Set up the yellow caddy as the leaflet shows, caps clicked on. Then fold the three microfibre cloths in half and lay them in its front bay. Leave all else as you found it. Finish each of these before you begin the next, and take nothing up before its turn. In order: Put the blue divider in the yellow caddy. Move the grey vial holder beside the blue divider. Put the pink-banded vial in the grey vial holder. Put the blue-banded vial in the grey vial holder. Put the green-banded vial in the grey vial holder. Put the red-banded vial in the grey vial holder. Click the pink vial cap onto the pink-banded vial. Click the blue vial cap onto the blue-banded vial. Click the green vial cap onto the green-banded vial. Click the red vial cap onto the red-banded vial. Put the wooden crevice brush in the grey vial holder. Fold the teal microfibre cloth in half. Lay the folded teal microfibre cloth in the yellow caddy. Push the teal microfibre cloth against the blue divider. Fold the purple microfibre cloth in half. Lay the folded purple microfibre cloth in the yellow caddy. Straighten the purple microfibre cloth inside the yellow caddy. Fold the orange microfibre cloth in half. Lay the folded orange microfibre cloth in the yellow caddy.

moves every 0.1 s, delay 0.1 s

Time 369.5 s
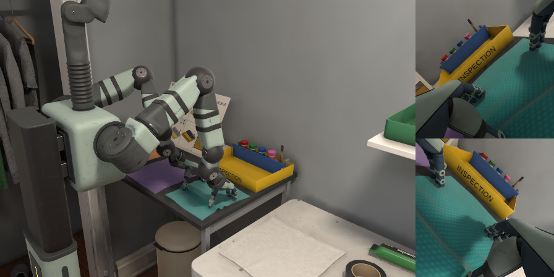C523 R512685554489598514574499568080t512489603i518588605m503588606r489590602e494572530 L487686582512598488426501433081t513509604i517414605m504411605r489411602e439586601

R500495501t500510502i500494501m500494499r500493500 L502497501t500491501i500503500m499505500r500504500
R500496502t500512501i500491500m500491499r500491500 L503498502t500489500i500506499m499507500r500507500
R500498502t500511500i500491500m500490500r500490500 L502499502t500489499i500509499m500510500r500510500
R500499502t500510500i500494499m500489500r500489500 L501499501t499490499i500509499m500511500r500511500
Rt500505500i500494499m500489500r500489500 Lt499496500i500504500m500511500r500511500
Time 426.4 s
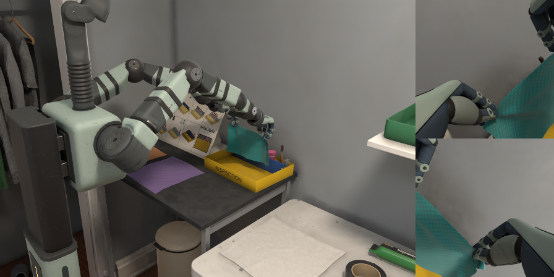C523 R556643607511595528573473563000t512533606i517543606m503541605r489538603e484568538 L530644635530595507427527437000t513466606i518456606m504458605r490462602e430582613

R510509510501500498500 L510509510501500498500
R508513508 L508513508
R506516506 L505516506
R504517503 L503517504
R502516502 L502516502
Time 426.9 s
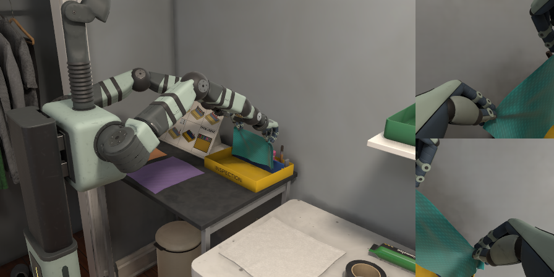C523 R561650612513595529572471562000t512533606i517543606m503541605r489538603e489578540 L535651640531595508428529437000t513466606i518456606m504458605r490462602e434590611

R500512501 L501512501
R499508500 L499508501
R499503500 L498504500
hold
L498499499
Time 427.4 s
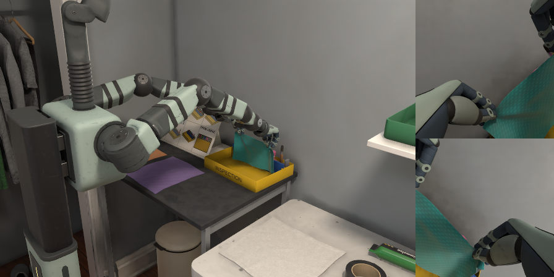C523 R562655613513595530572471562000t512533606i517543606m503541605r489538603e491583541 L536656641531595508428529437000t513466606i518456606m504458605r490462602e436595611

hold
hold
hold
hold
L498498499
hold
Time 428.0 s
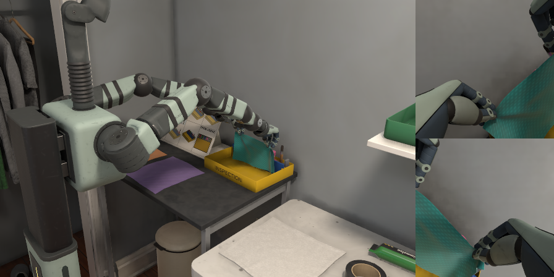C523 R562655613513595530573471562000t512533606i517543606m503541605r489538603e491583541 L536656641531595508428529437000t513466606i518456606m504458605r490462602e436595611

hold
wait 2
R498501499 L498501499
R498503498 L497503499
R497505497 L496505498
R496506497 L495506497
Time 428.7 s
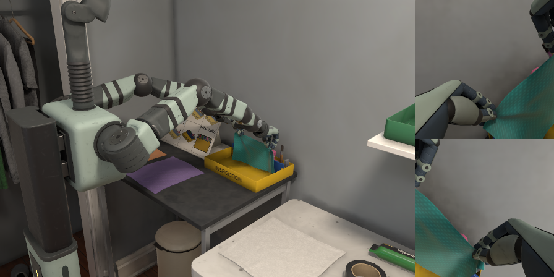C523 R562656612513595530572471562000t512533606i517543606m503541605r489538603e491583542 L536657641531595508428529437000t513466606i518456606m504458605r490462602e436595611

R494506495499500501500 L493507495500501501500
R492506494498500502500 L492506494499500502500
R491505493498500502500 L491505493498500502500
R490505492499500502500 L490505492498500502500e497503505
R490505492499500502500 L490505493499500502500
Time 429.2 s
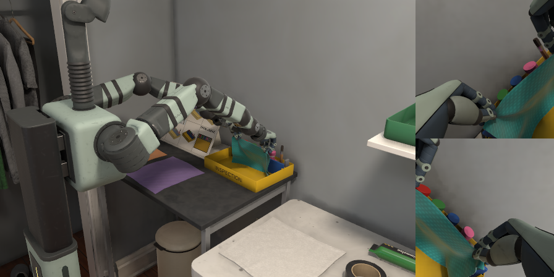C523 R559660609510596527573474563000t512533606i517543606m503541605r489538603e491582542 L532660638529596506427526437000t513466606i518456606m504458605r490462602e435594612

R491505493498500502500 L491507494499500502500
R492506494498500502500 L492507494498500502500
R492508494498500502500 L492508494498500502500
R492508494498500502500 L492508493498500503500
R492508493498500502500 L492508494498500503500
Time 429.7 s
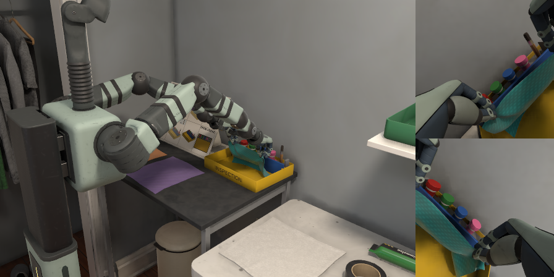C523 R554664606507597524574479564000t512533606i517543606m503541605r489538603e490581542 L528665634525597503426521436000t513466606i518456606m504458605r490462602e433594615

R493508494498500503500 L492508494498500502500
R492508494498500503500 L492508494498500502500
R493507494498500502500 L493507494498500502500
R494505495498500501500 L493506495498500502500
R495504496499500501500 L494504497
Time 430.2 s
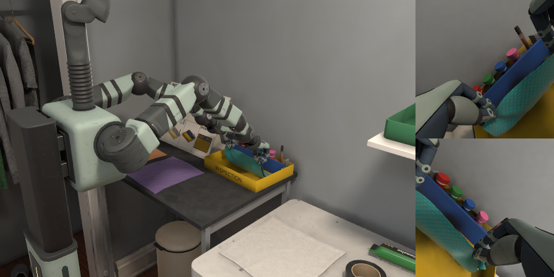C523 R551668603503598521575485564000t512533606i517543606m503541605r489538603e490581542 L525669631521598500425516436000t513466606i518456606m504458605r490462602e433595615

R496503497 L496503497499500501500
R498501498500500501500
hold
R499499500
hold
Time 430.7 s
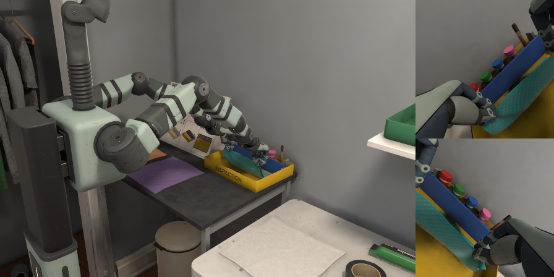C523 R550670602501598520575486564000t512533606i517543606m503541605r489538603e490581542 L524671630519598498425514435000t513466606i518456606m504458605r490462602e433595616

hold
R498500499 L498500499
R497502498499500500500 L497502498
R496503497499500501500 L496503498499500501500
R496503497499500501500 L496503498
R497503497499500501500 L496503497499500501500
R496503497499500501500 L496504497499500502500
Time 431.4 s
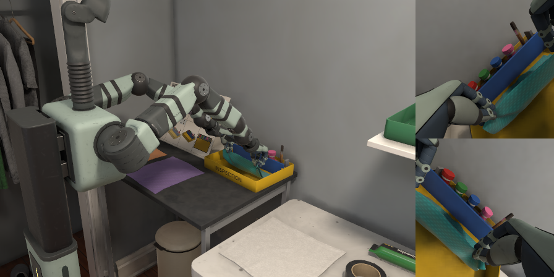C523 R549671601500598519575488565000t512533606i517543606m503541605r489538603e490581542 L523672630519598497425512435000t513466606i518456606m504458605r490462602e432595616

R496503497499500501500 L496504497
R496503497499500501500 L496503497499500501500
R496504497499500502500 L496503498499500501500
R496503497 L496503498499500501500
R497503497499500501500 L496504497499500501500
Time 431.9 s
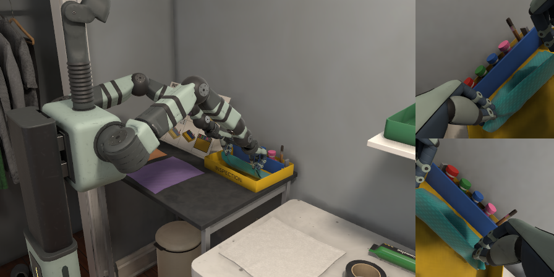C523 R547674600497599517576491565000t512533605i517543606m503541605r489538603e490581542 L521674628516599496424509435000t513466606i518456606m504458605r490462602e433596616

R496503497499500501500 L496504497499500501500
R496503497499500501500 L496503497499500502500
R496503497499500501500 L496503497
R496504497499500501500 L496503497499500501500
R496504498499500501500 L496504497498500501500
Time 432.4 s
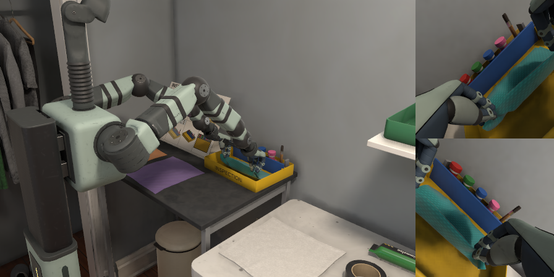C523 R546676599495599515576494565000t512533605i517543606m503541605r489538603e490582542 L520677627513599494424506435000t513466606i518456606m504458605r490462602e433597616

R497503498499500501500 L496504497
R497503497499500501500 L496503498499500501500
R496503497499500501500 L496503498499500502500
R496504497499500502500 L496504498
R497504497498500502500 L496504497499500501500
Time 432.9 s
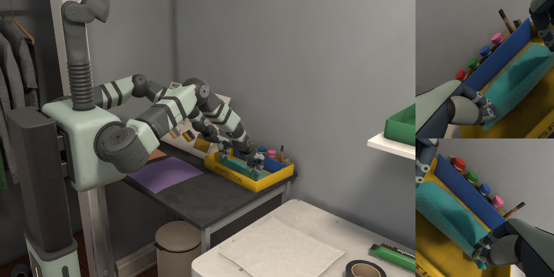C523 R544678597493599513576497565000t512533605i517543606m503541605r489538603e490582542 L518679626511599491424503435000t513466606i518456606m504458605r490462602e433597616

R497504498498500502500 L497504497498500502500
R497504498 L497504498498500502500
R497504498499500502500 L497504498499500502500
R497504497498500502500 L497504498499500502500
R498504498498500502500 L497504498498500502500
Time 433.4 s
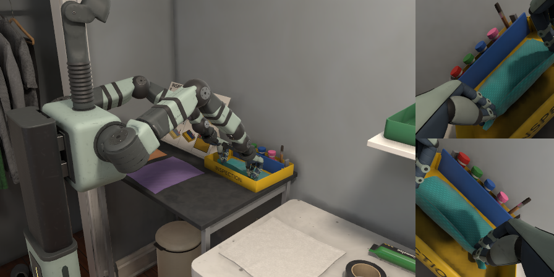C523 R543681596490599510576502565000t512533605i517543606m503541605r489538603e491584542 L517682625508599489424498435000t513466606i518456606m504458605r490462602e433599616

R498503498 L497503499
R498502498499500501500 L498503499499500501500
R498501499
L498500499
hold
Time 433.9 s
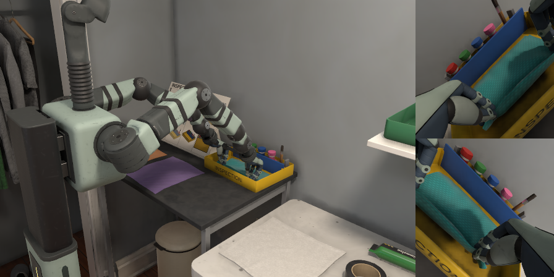C523 R543683596487599507576505565000t512533605i517543606m503541605r489538603e491585543 L516684624505599486424495435000t513466606i518456606m504458605r490462602e434600616

hold
L499498500
R500498500t501513496i500492497m501498499r500501500 L500497500t501487496i499508497m500502499r500499500
R500497500t501505498i500499499m500502500r500507500 L500497500t500496498i499502499m500498499r500495501
R500497500t500503499i500500499r500506500 L500497500t500498499m500499500
R500497500t500499499i500504499m500505500r500508500 L500497501t500503499i500498499m500496500r500493500
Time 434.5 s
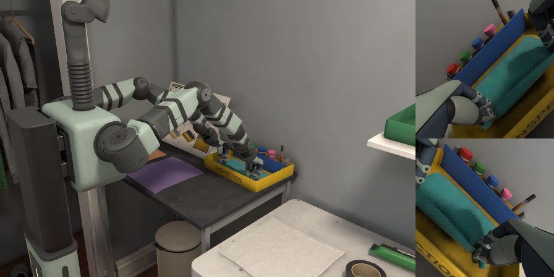C523 R543682596487599507576505565000t513533605i518544606m503543605r489541602e491585543 L517683624505599486424495435000t513466605i518455606m503457605r490459602e434600616

R500497500t500494499i500508499m500509500r500507500 Lt500507499i500494499m500492500r500493500
R500498500t500489498i500512499m500513500r500507499 L499498500t500511498i500489498m500488499r500490500
Rt500491499i500509500m500509500r500508500 Lt500510499i500490499m500491500r500491500
Rt500495500i500504500m500504500 Lt500505500i500495500m500496500
Rt500499501i500500501r500504500 Li500499501
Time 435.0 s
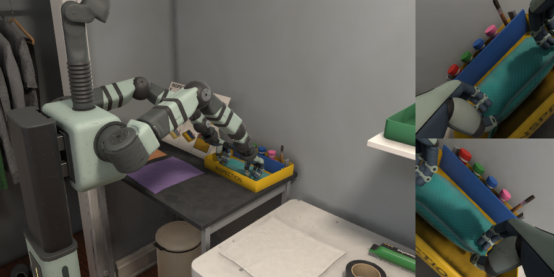C523 R543682596487599507576505565018t513524604i518555605m503555605r489552602e491585542 L517683625505599486424495435018t512476604i518445604m503445605r490447602e434599615

hold
hold
R499497500r500501500 L499497500m500499500r500499500
R499494500t500498500i500501500m500501500r500502500 L499494500t500502500i500498500m500498500r500498500
R499490500i500502500 L499491500
R499488499501500499500 L498488500501500499500i500498500m500498500r500498500
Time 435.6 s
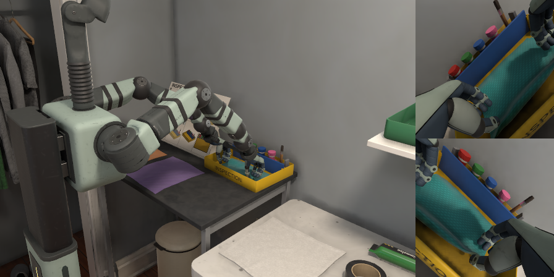C523 R543681596487599507576505565019t513524605i518555605m503555605r489555602e491584542 L517682625505599486424495435019t513477604i518445605m503444605r490444602e434599615

R499485499t500497500i500503500m500503500r500503500 L498485500t500502500i500497500m500498500r500497500
R499484499501500499500t500499500i500501500m500502500r500502500e495493501 L498484499501500499500t500502500
R498483498501500498500t500496500i500504500m500504500r500504500 L498483498501500498500t500504500i500496500m500497500r500496500
R497484498501500498500t500499500i500501500m500501500r500501500 L496484498501500498500t500502500i500499500m500498500r500498500
R497485498501500499500t500496500i500504500m500504500r500504500 L496486499501500499500t500504500i500497500m500496500r500497500
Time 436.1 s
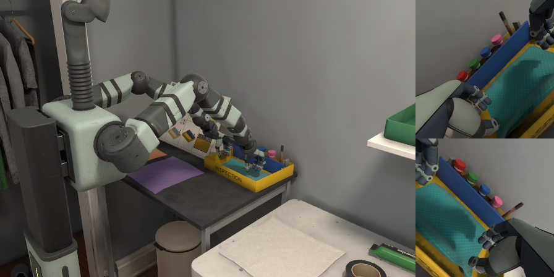C523 R543674596489599509576503565025t512520605i518558605m503558605r489559602e488579542 L517674625507599488424498435026t512480604i518441605m503441605r489440602e432594616

R497487498501500499500t500499500i500501500m500501500r500501500 L496488499501500499500t500502500m500498500r500499500
R499490498t500497500i500503500m500503500r500503500 L498490498t500503500i500497500m500497500r500497500
R499493498 L498493498r500498500
R499496499t500498500
L499498500
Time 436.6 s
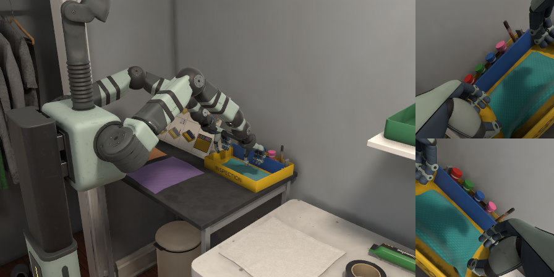C523 R543668595491599510576500565032t512517605i518562605m503562605r489563602e486574541 L516668624509599489424500435034t512484604i518437605m503437605r489437602e430589617

hold
hold
R495498500501500500500t500499500i500501500m500501500r500501500 L495498501t501501500
R491497502501500499500 L490498503t501502500i500498500m500498500r500498500
R486496505t500497500i500503500m500503500r500503500 L484497506501501499500e488499513
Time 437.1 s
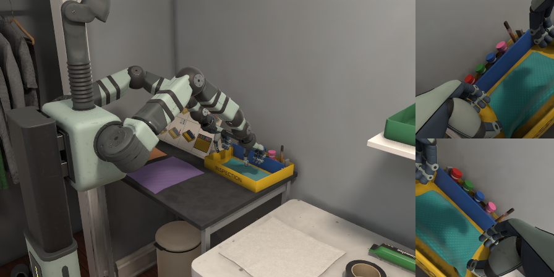C523 R542667595491599511576500565034t512516605i518563605m503563605r489563602e486574541 L515668625509599489424500435035t512484604i518437605m503437605r489436602e429589617

R482495507t501499500i500501500m500501500r500501500e494496501 L479496509t500502500
R478495508501500499500t501496500i500504500m500504500r500504500e495494499 L475495512501501499500t500503500i500498500m500498500r500498500
R477495508t500499500i500501500m500501500r500501500e495493498 L473495512501502499500t500502500
R476496508501500499500t500495500i500504500m500504500r500504500e495494499 L473495512t500503500i500497500m500497500r500497500
R476496508t500499500i500501500m500501500r500501500e496495499 L472496513500502500500t500501500i500498500m500499500r500498500
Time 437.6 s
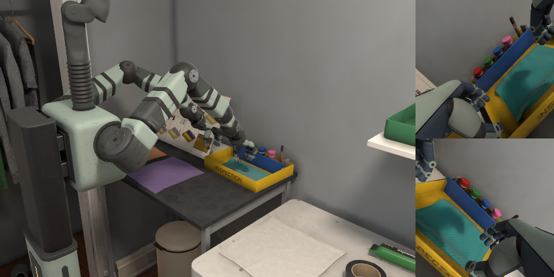C523 R533665599492599512576498565041t513513605i518566606m503566605r489567602e481569541 L504666630511599491423502437041t513487604i518434605m503434605r489434602e419585626

R475498508500499499500t500496500i500504500m500504500r500504500e497496499 L473496513500502499500t500504500i500496500m500496500r500496500
R476499508t500499500i500501500m500501500r500501500e499498499 L473497512501502499500t500502500i500499500m500499500r500499500
R476501507t500495500i500504500m500504500r500504500e500500500 L473500512t500504500i500496500m500496500r500496500
R475503505t500498500i500501500m500501500r500501500e499500501 L474502512500502500500t500501500i500499500m500499500r500499500
R475504505501499500500t500495500i500504500m500504500r500504500e497501503 L473504512t500504500i500496500m500496500r500496500
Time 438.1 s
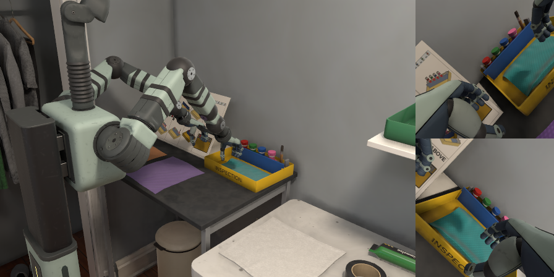C523 R520665604494599512575497566048t513509605i518570606m503570605r489570602e479566540 L490665637512599491421504439048t513491604i518431605m503431605r489430602e404583634

R475504505t500498500i500502500m500502500r500502500e497502504 L473505512500502500500t500501500i500499500m500499500r500499500
R475504506500499500500t500496500i500505500m500505500r500505500e499503503 L473506512500503500500t500504500i500496500m500496500r500496500
R475504505t500498500i500502500m500502500r500502500e502505503 L474506512500503500500t500501500i500499500m500499500r500499500
R475504505500499500500t500496500i500504500m500504500r500504500e503506503 L474507512500502501500t500504500i500496500m500496500r500496500
R476504505t500498500i500502500m500502500r500502500e502506504 L475506512500502501500t500501500i500499500m500499500r500499500
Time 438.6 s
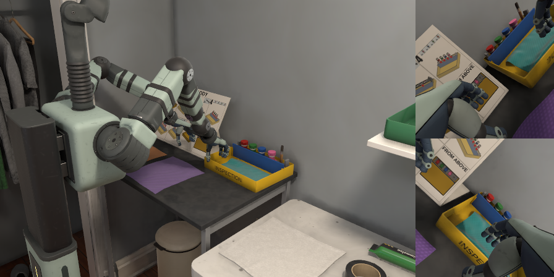C523 R506667607493599513575497567058t512504605i518575606m503575605r489575602e478567541 L475668644511599491418504443055t512494604i518426605m503427605r489426602e389585639

R478505504500499500500t500497500i500503500m500503500r500503500e499506505 L477505510500502500500t500504500i500496500m500496500r500496500
R481503503e499505505 L479504509500502500500t500501500i500499500m500499500r500499500
R485502502t500498500e499504504 L484503506t500504500i500497500m500497500r500497500
R490501501 L490502503500501500500
L495501501
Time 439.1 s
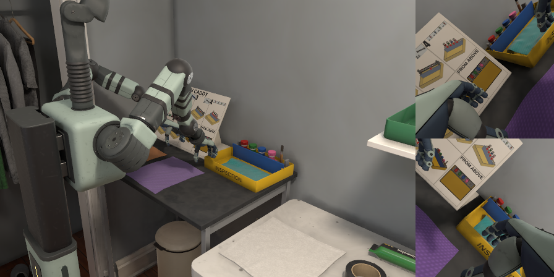C523 R495669610493599513574496568064t512501605i518578606m503578605r489578602e477569543 L463671650511599490416504446062t512498604i518423605m503423605r489423602e377588642

R499500499
hold
hold
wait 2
R500499498 L501499498
R501499498
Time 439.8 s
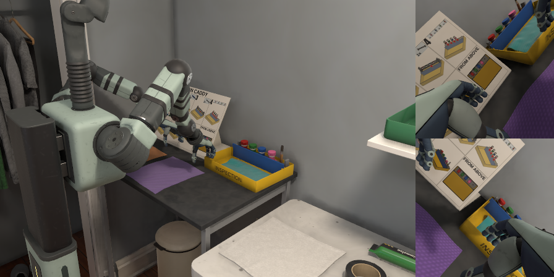C523 R494670610493599512574497568065t512500605i518578606m503578605r489578602e477569543 L462671651510599490416504446065t512500604i518422605m503422605r489421602e375588642

R501499498
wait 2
Rt500499500i499501500
Rt500497500i498504500m500490499r500495500
Rt501494499i497507499m501473487r501473492
Rt500491499i496509499m502462469r502458473
Rt500492498i496507498m502472463r502464459
